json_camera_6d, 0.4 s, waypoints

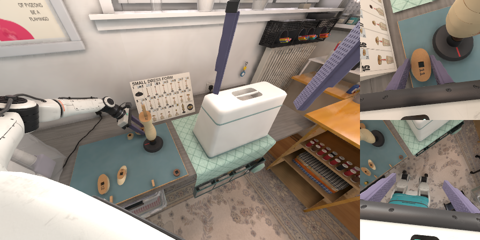R 138 -49 215, 0 71 70, 94 25 -25, 128. L -239 60 770, 48 53 70, 24 69 -69, 54. Base. Camera 633, 0 -71 -70
{"right": {"position": [0.138, -0.049, 0.215], "rotation": [0.348, -0.658, 0.667, 0.937, 0.245, -0.248], "gripper": 0.128}, "left": {"position": [-0.239, 0.060, 0.770], "rotation": [0.841, -0.501, -0.205, 0.241, 0.685, -0.687], "gripper": 0.054}, "base": [0.000, 0.000, 0.000]}

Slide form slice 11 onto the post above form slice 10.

{"right": {"position": [0.138, -0.048, 0.215], "rotation": [0.348, -0.659, 0.667, 0.937, 0.245, -0.247], "gripper": 0.128}, "left": {"position": [-0.249, 0.002, 0.686], "rotation": [0.663, -0.747, 0.047, 0.644, 0.538, -0.544], "gripper": 0.048}, "base": [0.000, 0.000, 0.000]}
